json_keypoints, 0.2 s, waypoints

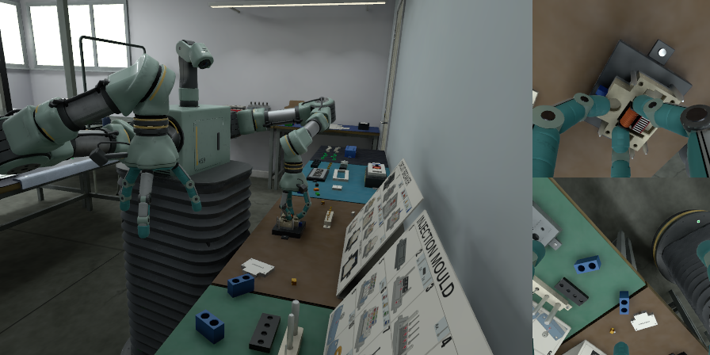R 314 -478 241, 0 0 -100, -49 87 0, 142, tips 0 -82 147, 71 41 147, -71 41 147. L 383 85 61, 6 1 -100, -34 -94 -3, 27, tips 0 21 147, 18 -10 146, -19 -12 147. Base. Camera 763 -942 485, -41 87 -26, 90 44 4
{"right": {"points": [313.2, -477.4, 361.1, 353.3, -548.3, 241.3, 274.1, -406.8, 240.8], "thumb": [0.0, -81.8, 146.7], "index": [70.7, 40.8, 146.7], "middle": [-70.7, 40.8, 146.7]}, "left": {"points": [376.1, 84.2, 180.4, 374.8, 63.3, 60.0, 390.7, 107.1, 61.2], "thumb": [0.0, 21.2, 146.8], "index": [17.6, -10.3, 145.8], "middle": [-18.9, -11.8, 146.8]}, "base": [0.0, 0.0, 0.000]}

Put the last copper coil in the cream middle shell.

{"right": {"points": [313.2, -477.2, 361.2, 353.3, -548.1, 241.4, 274.1, -406.6, 240.9]}, "left": {"points": [376.1, 84.2, 180.5, 374.6, 62.9, 60.0, 390.7, 107.4, 61.3], "thumb": [0.0, 22.2, 146.8], "index": [17.8, -10.9, 145.7], "middle": [-19.9, -11.8, 146.8]}, "base": [0.1, -0.1, 0.000]}
